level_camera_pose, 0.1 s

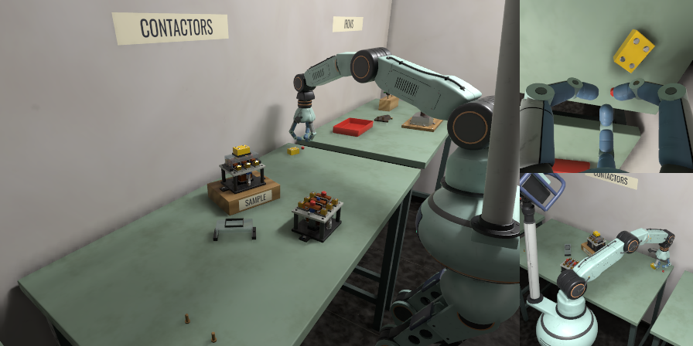R 183 460 1381, 1 100 -1, -57 1 82, 22, tips 0 -19 133, 16 9 132, -17 10 133. Base. Camera 512, -1 41 91, 100 3 0
R546615595501600499443501582022t500500500i500500500m500500500 B500500500

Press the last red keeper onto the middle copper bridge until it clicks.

R546619601500600501446499584022t500501500
